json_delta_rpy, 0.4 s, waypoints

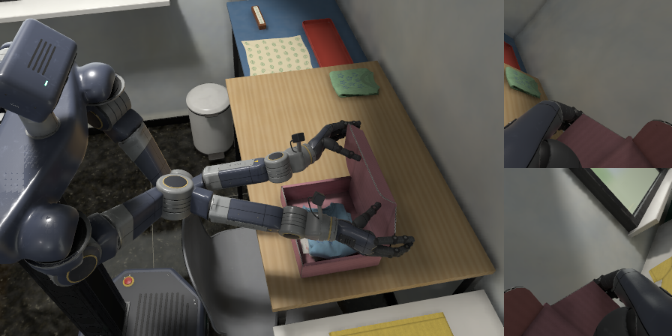R 786 -86 1087, 91 42 -7, 42 -90 7, 96, tips 15 -13 123, 21 106 124, 4 106 125, -12 107 122, -28 105 102. L 748 184 1088, 99 -15 -7, -16 -98 -7, 96, tips 15 12 123, 21 -106 124, 4 -106 125, -12 -107 122, -28 -105 102. Base. Camera 445 -641 1996, 1 63 -78, 100 -3 -1

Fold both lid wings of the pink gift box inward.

{"right": {"position": {"x": 0.4, "y": -3.2, "z": 0.9}, "rotation": {"roll": 0.0, "pitch": -0.1, "yaw": 0.0}, "thumb": {"thumb_x": -0.1, "thumb_y": -0.7, "thumb_z": -0.1}, "index": {"index_x": -0.1, "index_y": 0.6, "index_z": -0.1}, "middle": {"middle_x": 0.1, "middle_y": 0.3, "middle_z": -0.4}, "ring": {"ring_x": 0.1, "ring_y": 0.0, "ring_z": -0.2}, "little": {"little_x": -0.1, "little_y": 0.2, "little_z": 0.1}}, "left": {"position": {"x": -0.2, "y": 1.0, "z": -1.3}, "rotation": {"roll": 0.0, "pitch": 0.0, "yaw": -0.1}, "thumb": {"thumb_x": 0.0, "thumb_y": 0.4, "thumb_z": -0.3}, "index": {"index_x": 0.0, "index_y": -0.3, "index_z": -0.3}, "middle": {"middle_x": 0.1, "middle_y": 0.5, "middle_z": 0.2}, "ring": {"ring_x": -0.5, "ring_y": 0.5, "ring_z": 0.0}, "little": {"little_x": -0.1, "little_y": 0.0, "little_z": 0.1}}, "base": {"forward": -0.5, "left": 0.3, "turn_left": 0.0}}
